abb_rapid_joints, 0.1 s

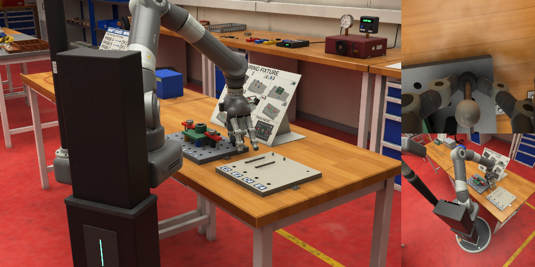R joints -28 40 -49 110 25 56 73, 562 -101 45, 1 -1 -100, -66 -75 0, 21, tips 0 -24 176, 30 102 174, 0 21 178, -30 95 176. Torso joints 733. Base. Camera -1106 -778 674, 85 42 -32, 44 -90 -3
MoveAbsJ [-27.5,40.1,-49.1,110.0,25.2,56.4,73.4], vmax, fine, tool0;
g_MoveTo 21.3;
Set_thumb [0.0,-23.9,175.7];
Set_index [30.3,101.7,174.1];
Set_middle [0.0,20.6,177.8];
Set_ring [-30.3,95.1,175.8];
Set_torso [733.1];
Set_base [0.0,0.0,0.0];

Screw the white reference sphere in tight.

MoveAbsJ [-27.8,39.6,-49.8,109.9,24.4,57.1,73.9], vmax, fine, tool0;
g_MoveTo 22.6;
Set_thumb [0.0,-25.9,175.7];
Set_index [30.3,103.0,174.0];
Set_middle [0.0,21.6,177.8];
Set_ring [-30.3,95.0,175.9];
